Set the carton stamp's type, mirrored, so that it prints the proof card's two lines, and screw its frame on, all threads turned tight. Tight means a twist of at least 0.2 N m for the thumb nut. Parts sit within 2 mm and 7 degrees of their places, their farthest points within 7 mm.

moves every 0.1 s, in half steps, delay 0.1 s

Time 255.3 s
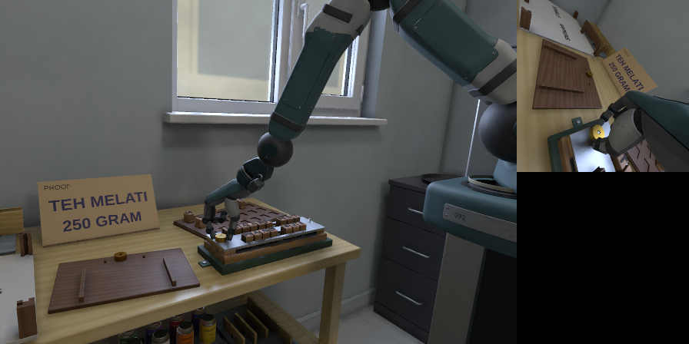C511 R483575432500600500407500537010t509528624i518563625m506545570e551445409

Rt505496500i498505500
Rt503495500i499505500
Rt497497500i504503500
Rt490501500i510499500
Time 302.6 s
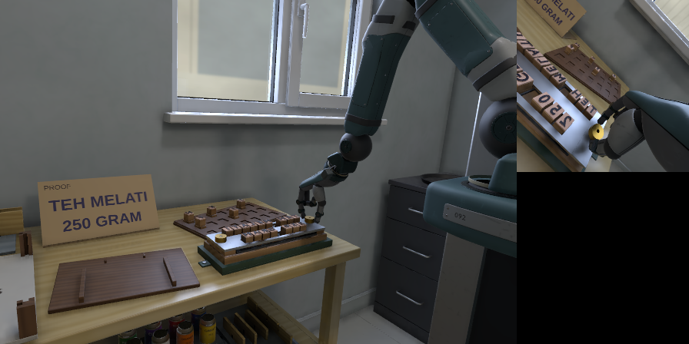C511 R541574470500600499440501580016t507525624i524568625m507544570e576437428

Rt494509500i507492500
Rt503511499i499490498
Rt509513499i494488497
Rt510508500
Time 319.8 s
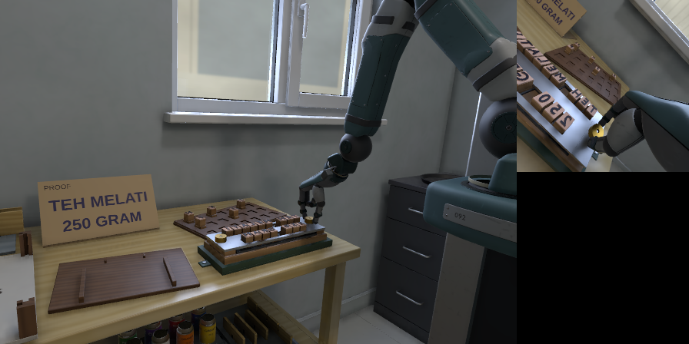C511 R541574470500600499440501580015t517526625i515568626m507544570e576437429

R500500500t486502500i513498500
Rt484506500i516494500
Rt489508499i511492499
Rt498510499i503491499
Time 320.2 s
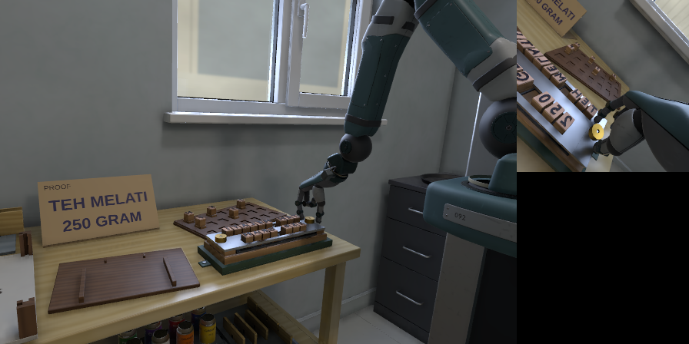C511 R540574470500600499440501580012t502527625i529565626m507544570e576437429

Rt506512499i496489498
Rt509512499i494488497
Rt510507499i494491497
Ri494492497
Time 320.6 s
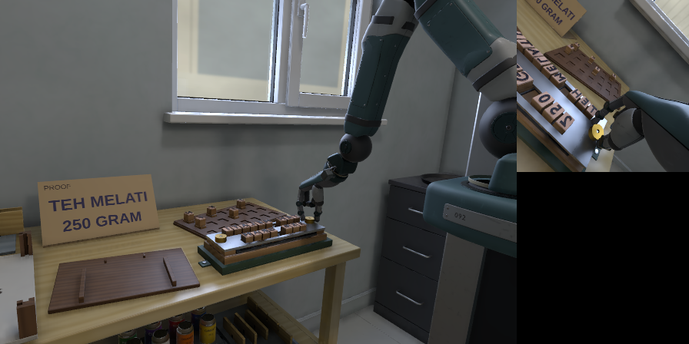C511 R540574470500600499440501580002t502535624i530559626m507544570e576437429

Rt511506499i494492497
Rt511507498i493492496
Rt512508497i493492496
Rt512509497i493491496
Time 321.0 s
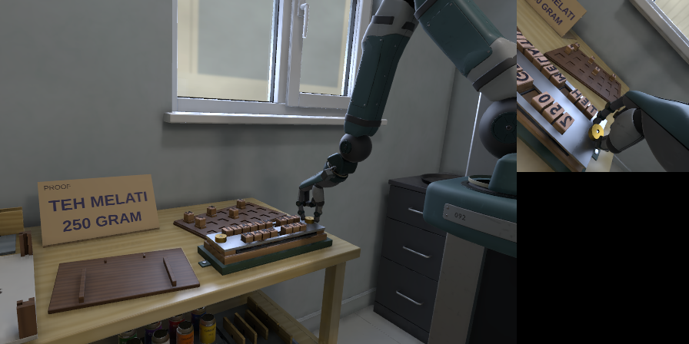C511 R540574470500600499440501580008t507531625i524563626m507544570e576437429

Rt512510497i494490497
Ri495489497
Rt509512497
Rt504499500i498501500
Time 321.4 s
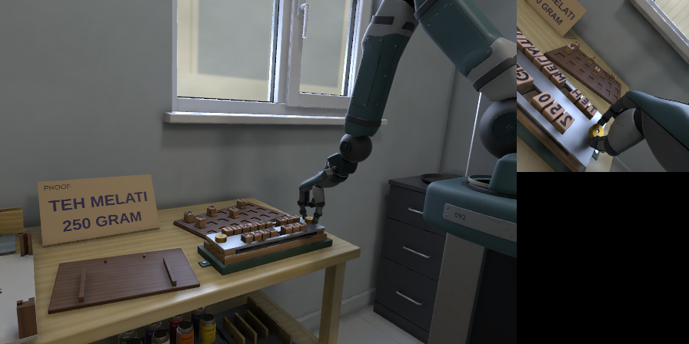C511 R541574470500600499440501580011t515529625i516565626m507544570e576437429

Rt502496500i499504500
Rt501495500i499504500
Rt496497500i503503500
Rt489500500i511500500
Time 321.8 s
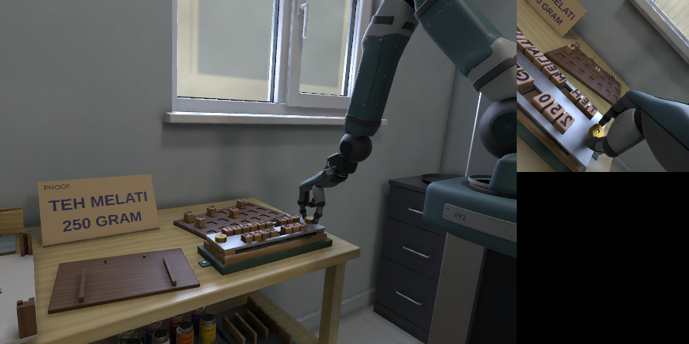C511 R540574470500600499440501580016t517525625i515568626m507544570e576437429

Rt484505500i516495500
Rt485507499i514493499
Rt493509499i506492499
Rt503511499i498490498
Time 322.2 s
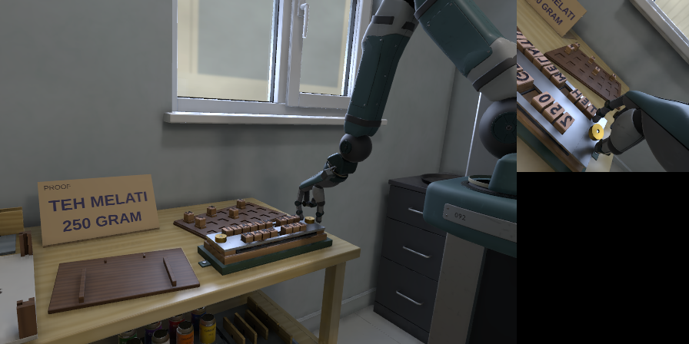C511 R541574470500600499440501580010t500529625i531563625m507544570e576437429

Rt509512499i494488497
Rt511508500i494490498
Rt510506500
Rt510506499i494492497
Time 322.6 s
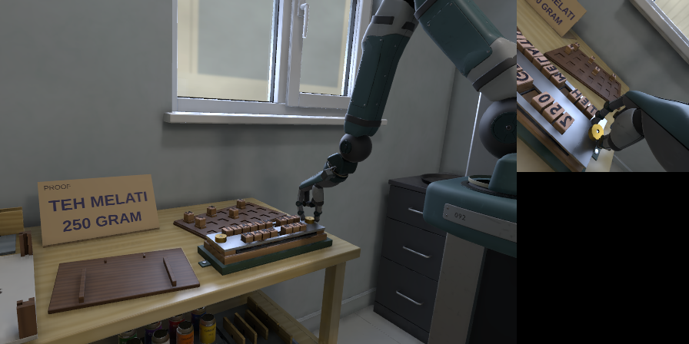C511 R540574470500600499440501580002t503534625i529559626m507544570e576437429

Rt510507498i493492496
Rt512507498i493492496
Rt512508497i493491496
Rt512509497i493490497
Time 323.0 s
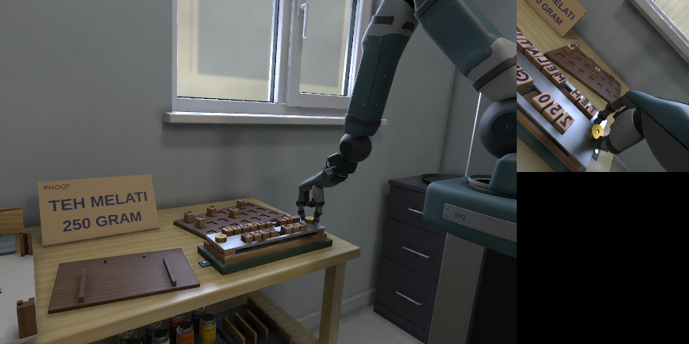C511 R540574470500600499440501580008t508530625i523563626m507544570e576437429

Rt511511497i494489497
Rt510512497
Rt505499500i498500500
Rt503497500i499503500
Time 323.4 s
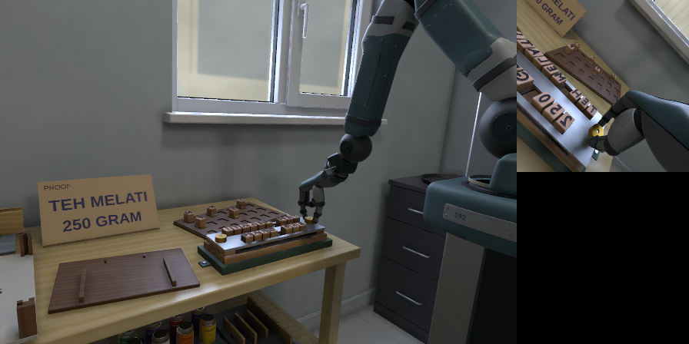C511 R541574470500600499440501580011t515529625i515565626m507544570e576437429

Rt502495500i499505500
Rt499496499i501503499
Rt492499499i508501499
Rt485503500i514497500
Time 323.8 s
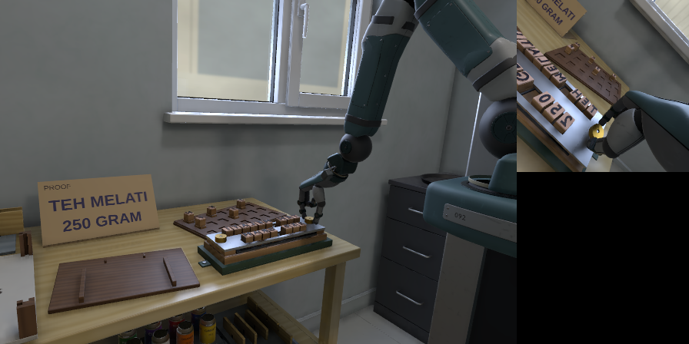C511 R541574470500600499440501580018t515524624i517569625m507544570e576437429

Rt483507500i515494500
Rt489508500i509492500
Rt499510500i501491499
Rt507512499i495488498
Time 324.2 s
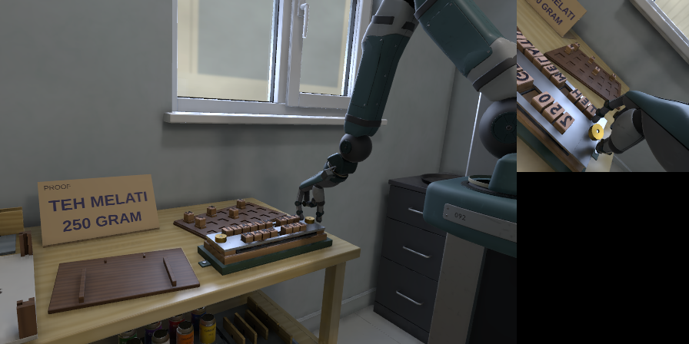C511 R541574470500600499440501580008t499530625i531562626m507544570e576437429

Rt510512499i494488497
Rt510507499i494491497
Rt510506499
Rt511506499i494492497
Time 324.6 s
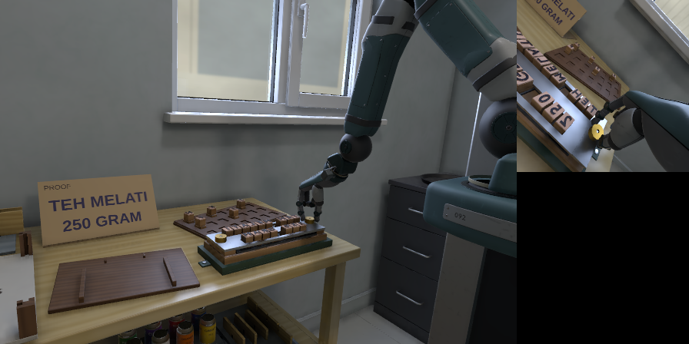C511 R540574470500600499440501580002t503534625i529560626m507544570e576437429

Rt511507498i493492496
Rt512508497i493492496
Rt513509497i493491496
Rt512510497i494490497
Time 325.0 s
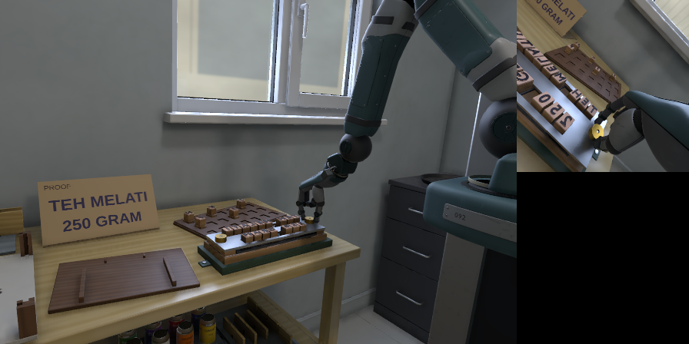C511 R540575470500600499440501580008t508530624i523563626m507544570e576437429

Ri495489497
Rt509512497
R500500500t504498500i498501500
Rt502495500i499504500
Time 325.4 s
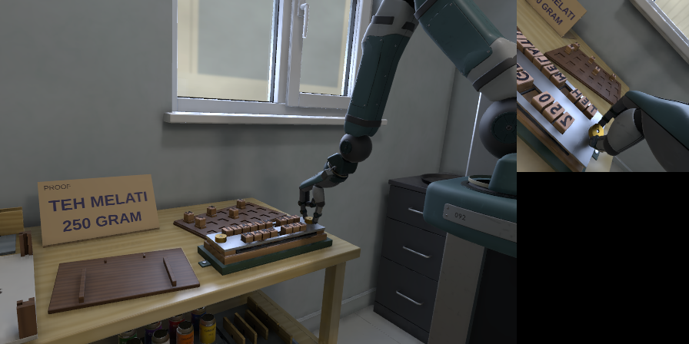C511 R541575470500600499440501580011t516528625i515565626m507544570e576437429

Ri500504500
Rt495497500i505503500
Rt488501500i512499500
Rt483506500i515495500
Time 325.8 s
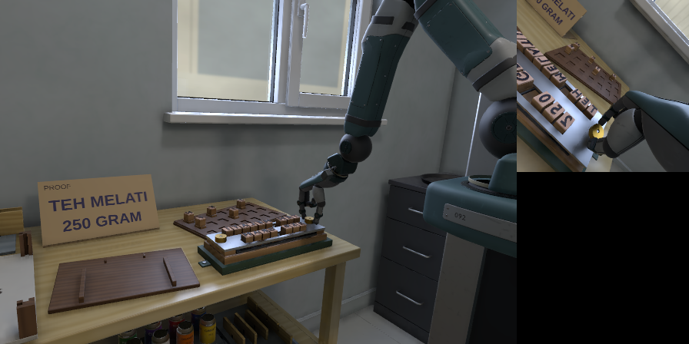C511 R541575470500600499440501580017t515524625i518569626m507544570e576437429

Rt486508499i512492499
Rt495509499i504491499
Rt504511499i497489498
Rt509512499i494488497
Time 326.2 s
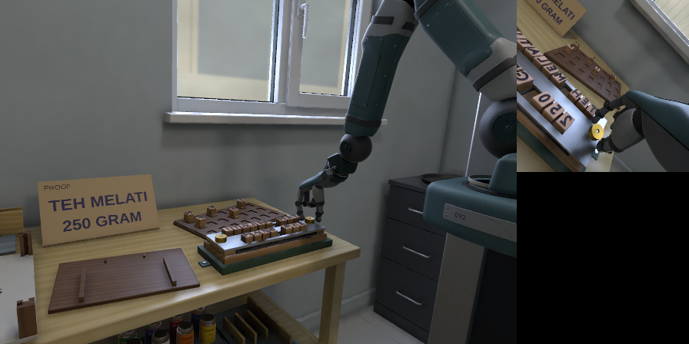C511 R541575470500600499440501580005t500533624i531560625m507544570e576437429

Rt510507500i494491498
hold
Rt510506499i494492497
Rt511507498i494492496
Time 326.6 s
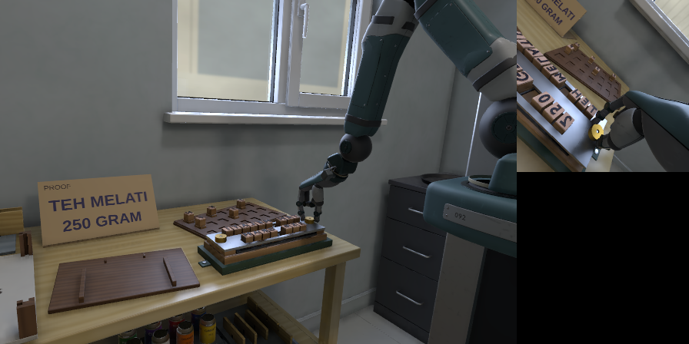C511 R540574470500600500440501580004t503534625i528560626m507544570e576437429

Rt512507497i493492496
Rt512508497i493491496
Rt512509497i493490497
Rt511511497i495489497
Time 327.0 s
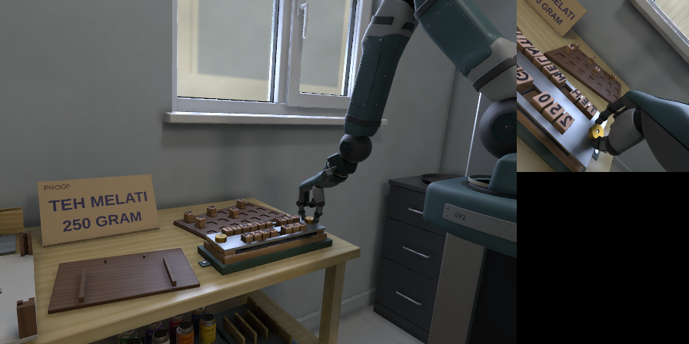C511 R540575470500600499440501580009t510530625i521564626m507544570e576437429

hold
Rt504499500i497501500
Rt503496500i499503500
Rt502495500i499505500
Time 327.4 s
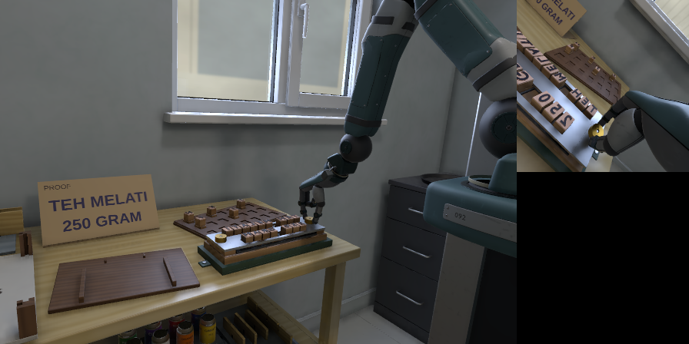C511 R541575470500600499440501580012t516528625i515566626m507544570e576437429

Rt497497499i502503499
Rt490500499i509501499
Rt484504500i514496500
Rt485507500i515493500
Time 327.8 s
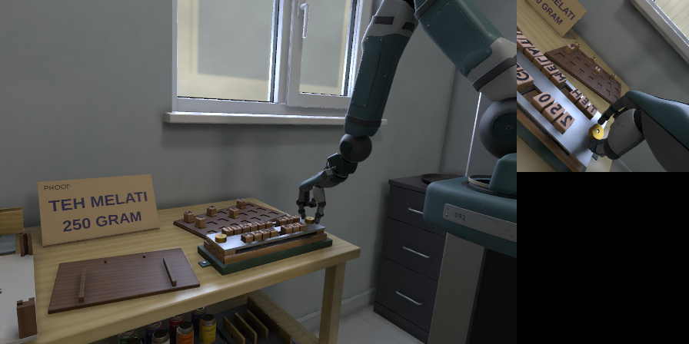C511 R541575470500600499440501580017t511525624i521569625m507544570e576437429

Rt492508500i508492500
Rt501510500i500490499
Rt507512499i494488497
Rt509512499i493488497
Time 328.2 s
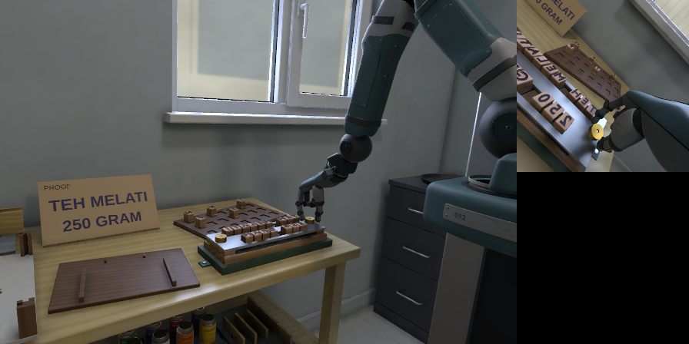C511 R541575470500600499440501580003t501534625i531560626m507544570e576437429

Rt510506499i494491497
Ri494492497
Rt511506498i494492496
Rt511507498i493492496
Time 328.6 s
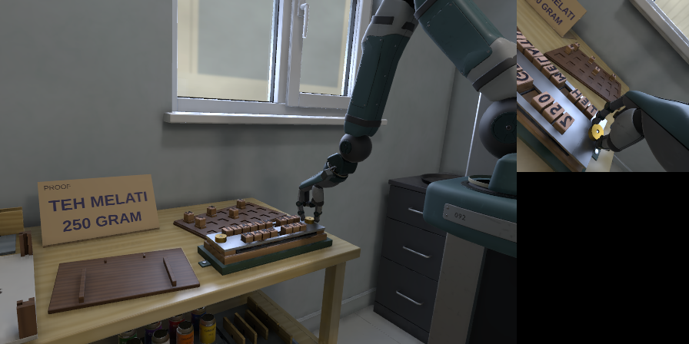C511 R540575470500600499440501580005t504533625i527561626m507544570e576437429

Rt512508497i493491496
Rt512509497i493490496
Rt511511497i495489497
Rt510512497i497489497
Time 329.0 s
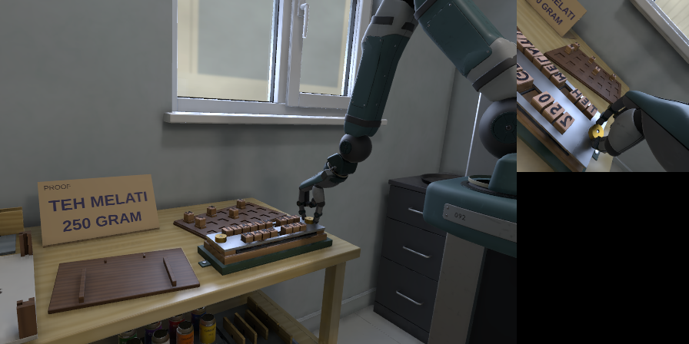C511 R540575470500600499440501580010t511529625i519564626m507544570e576437429

hold
Rt503498500i498502500
Rt502495500i499505500
Rt500495500
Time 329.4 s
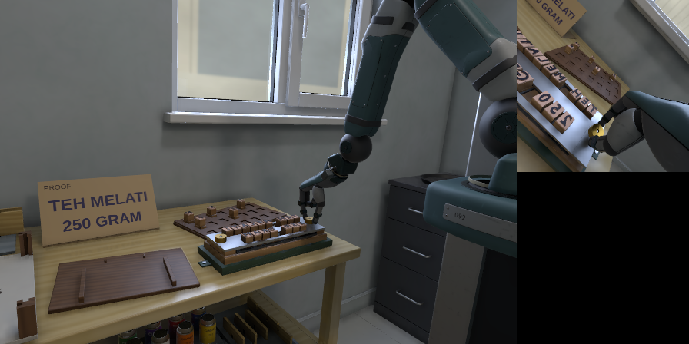C511 R541575470500600499440501580013t516527625i515566626m507544570e576437429

R500500500t493497500i506502500
Rt486502500i513498500
Rt484507500i516494500
Rt489508499i511492499
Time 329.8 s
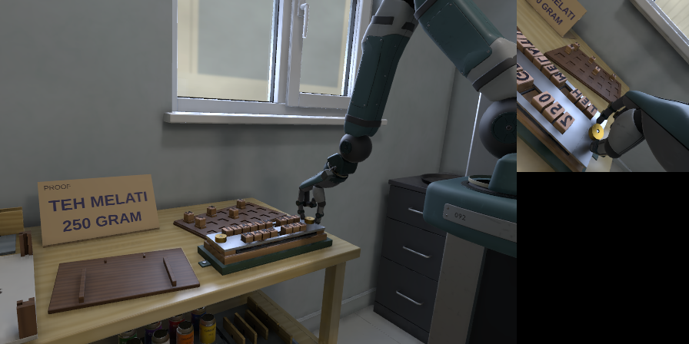C511 R541575470500600499440501580016t507525625i524568626m507544570e576437429

Rt498510499i503491499
Rt505511499i496489498
Rt508512499i493488497
Rt509507500i494491498
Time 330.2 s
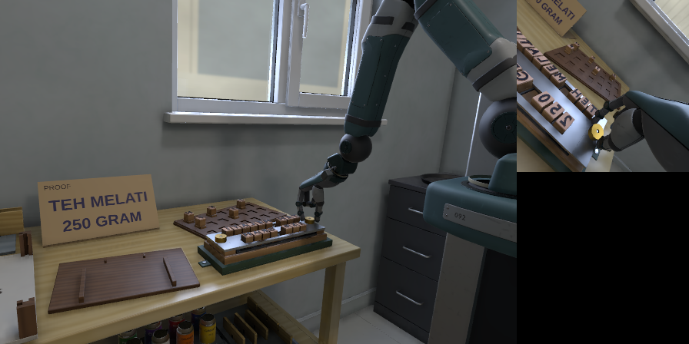C511 R540575470500600499440501580002t502535624i530559626m507544570e576437429

Rt510506499i494492497
Rt511506499i494492497
Rt511507498i494492496
Rt511508497i493491496
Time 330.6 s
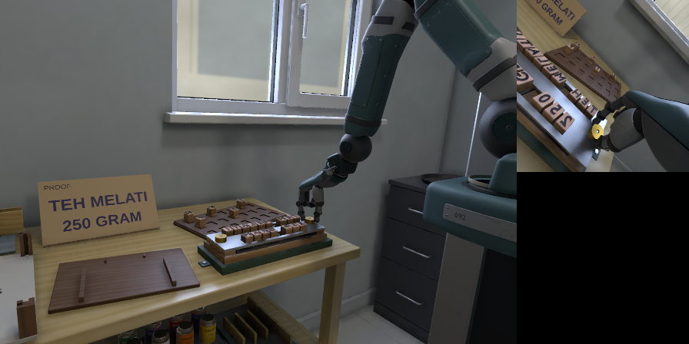C511 R540575470500600499440501580006t505532625i526561626m507544570e576437429

Rt512509497i493491496
Rt512510497i494490497
Rt510511497i495489497
Rt509512497i498488497
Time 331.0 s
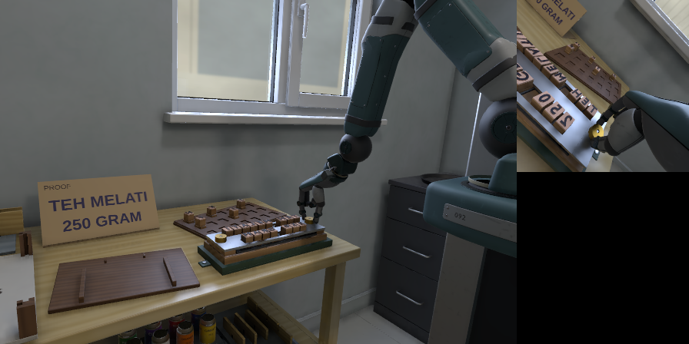C511 R541575470500600499440501580010t513529625i518565626m507544570e576437429

Rt504499500i498501500
Rt502496500i499504500
Rt501495499
Rt496497499i504503499
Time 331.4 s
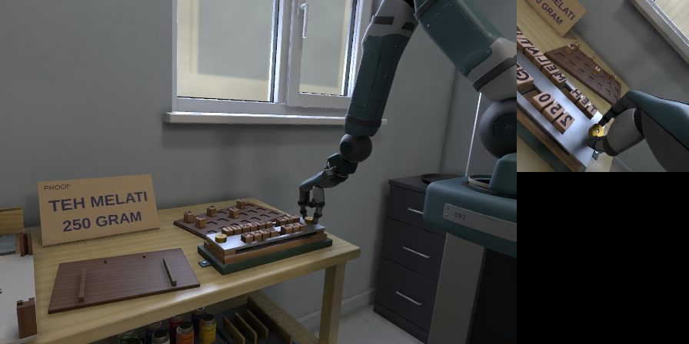C511 R541575470500600499440501580014t517526625i515567626m507544570e576437429

Rt488500500i510500500
Rt484505500i515496500
Rt485507500i514493500
Rt493509500i506491499
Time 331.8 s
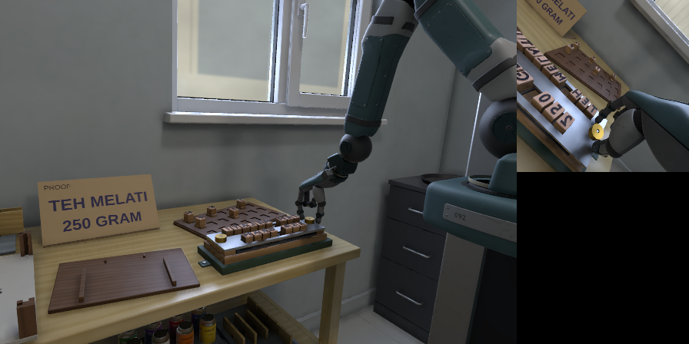C511 R541575470500600499440501580012t502528625i530565626m507544570e576437429

Rt502511499i498489498
Rt509513499i494488497
Rt511508500i494490498
Rt510506500
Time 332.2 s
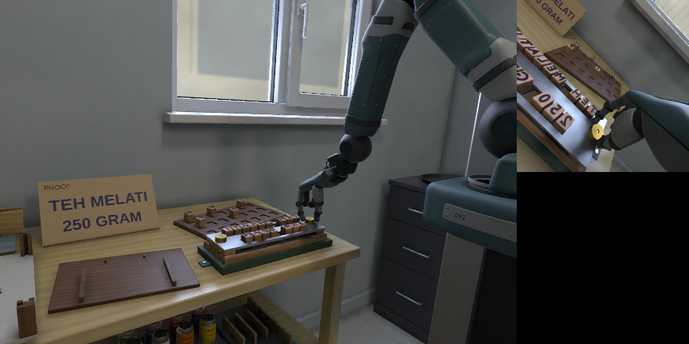C511 R540575470500600499440501580001t501536624i530559625m507544570e576437429

Rt510506499i494492497
Rt511506498i494492496
Rt512507498i493492496
Rt512508497i492491496
